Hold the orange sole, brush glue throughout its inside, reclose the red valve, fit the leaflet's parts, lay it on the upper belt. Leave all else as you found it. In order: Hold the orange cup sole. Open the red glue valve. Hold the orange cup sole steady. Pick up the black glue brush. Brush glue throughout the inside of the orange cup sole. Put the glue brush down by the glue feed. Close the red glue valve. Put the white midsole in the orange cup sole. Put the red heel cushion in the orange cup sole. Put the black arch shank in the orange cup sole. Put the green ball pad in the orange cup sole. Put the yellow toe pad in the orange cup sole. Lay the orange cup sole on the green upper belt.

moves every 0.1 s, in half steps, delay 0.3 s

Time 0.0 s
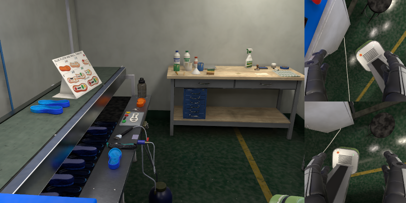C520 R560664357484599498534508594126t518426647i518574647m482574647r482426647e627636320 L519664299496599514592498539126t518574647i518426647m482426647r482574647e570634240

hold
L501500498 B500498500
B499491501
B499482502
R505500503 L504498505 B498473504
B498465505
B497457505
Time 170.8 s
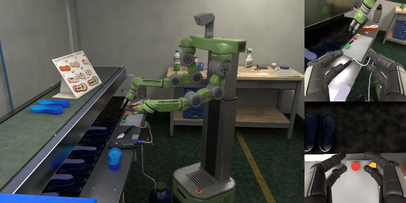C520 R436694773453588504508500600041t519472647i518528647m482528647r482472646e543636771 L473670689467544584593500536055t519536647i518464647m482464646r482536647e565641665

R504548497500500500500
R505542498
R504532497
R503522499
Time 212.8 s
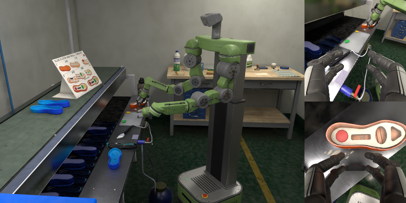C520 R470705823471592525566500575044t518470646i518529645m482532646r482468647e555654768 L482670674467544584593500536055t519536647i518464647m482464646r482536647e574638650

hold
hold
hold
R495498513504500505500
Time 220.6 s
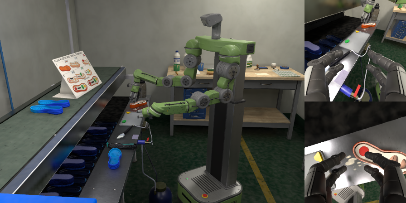C520 R453695818480598504529502596041t518472647i518529646m482529646r482471647e532640780 L482670674467543584593500536055t519536647i518464647m482464646r482536647e575637650

R485496403499444511500t500500501i500500501m500501501r500499501
R485496403497444510500
R484496405497444510500
R484498405495444509500
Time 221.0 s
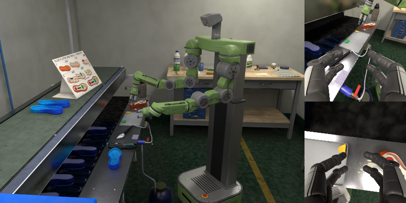C520 R449695798473596496489502599036t518474646i518526646m482526646r482474646e536644772 L482670674467544584593500536055t519536647i518464647m482464646r482536647e574637650

R484498405493444508500
R484496405492444507500
R484496405490444506500
R483496406489444508500
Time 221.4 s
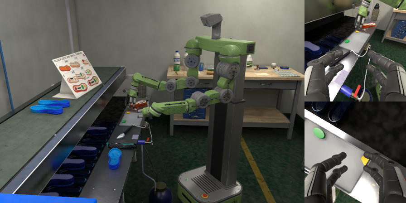C520 R445695777472594483451501587039t518473647i518527647m482527647r482473647e537646768 L482670674467544584593500536055t519536647i518464647m482464646r482536647e575637650

R484498405491444509500
R484496405492444507500
R483496406492446507500
R486494422492456507500
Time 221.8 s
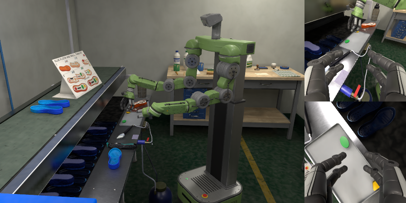C520 R441695757477591467420502560039t518473647i518527647m482527647r482473647e532645765 L482670674467544584593500536055t519536647i518464647m482464646r482536647e575637650

R490496440494466506500
R495496468496480503500
R500496488
hold
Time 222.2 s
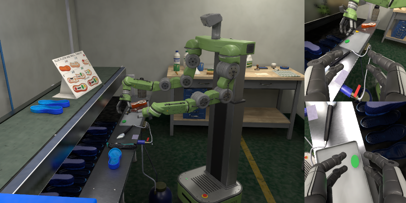C520 R438694739487589456404501529039t518473647i518527647m482527647r482473647e524642761 L482670674467544584593500536055t519536647i518464647m482464646r482536647e575637650

hold
R503516499498504492500e486484501 Le496488498
R504534497496504482500e469476503
R502546496495504477500
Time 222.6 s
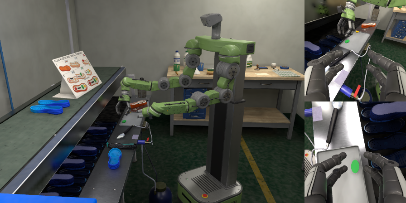C520 R437694736490588454403501523039t518473647i518527647m482527647r482473647e521640760 L482670674467544584593500536055t519536647i518464647m482464646r482536647e575637650

R504546497495504479500
R504532497498504487500
R507522499
R512510500
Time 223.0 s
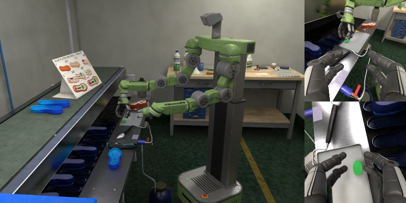C520 R437702736500587451404514525039t518473647i518527647m482527647r482473647e515637760 L482670674467544584593500536055t519536647i518464647m482464646r482536647e575636650

R517504498
R517504498
R517502498
R520502497
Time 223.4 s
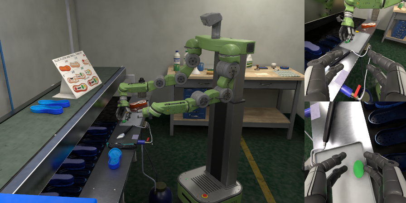C520 R438706736502587451405518526039t518473647i518527647m482527647r482473647e513636761 L482670674467544584593500536055t519536647i518464647m482464646r482536647e575636650

R520498497
R517490498
R512478500499500502500
R506466501501500510500
